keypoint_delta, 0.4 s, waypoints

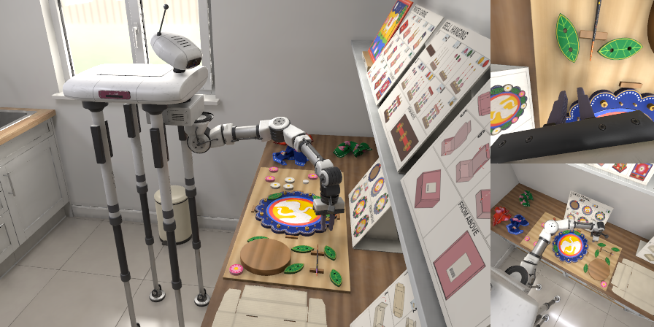R 303 935 1374, 0 100 0, -99 0 -13, 20. Base. Camera 1005, -1 43 90, 100 2 0

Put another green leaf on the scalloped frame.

R490518454499501502500501498 B500500500
